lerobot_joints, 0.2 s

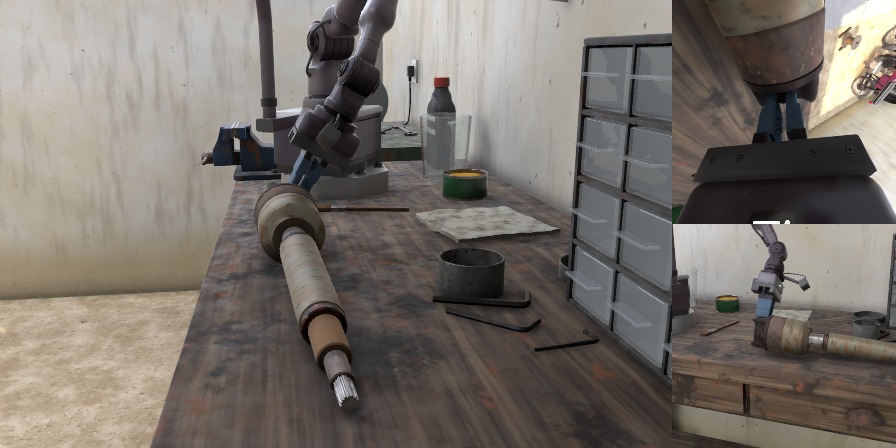R joints 34 54 -33 99 -6 37 4, 138 -403 979, -46 -22 -86, -69 -52 50, 9. Camera 626 -1290 1169, -42 87 -25, 90 43 -2
{"j1.pos": 33.6, "j2.pos": 54.2, "j3.pos": -33.3, "j4.pos": 99.4, "j5.pos": -6.2, "j6.pos": 36.7, "j7.pos": 4.1, "grip.pos": 10}

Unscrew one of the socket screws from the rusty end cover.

{"j1.pos": 17.9, "j2.pos": 69.3, "j3.pos": -43.2, "j4.pos": 96.8, "j5.pos": -20.6, "j6.pos": 42.4, "j7.pos": 27.3, "grip.pos": 0}
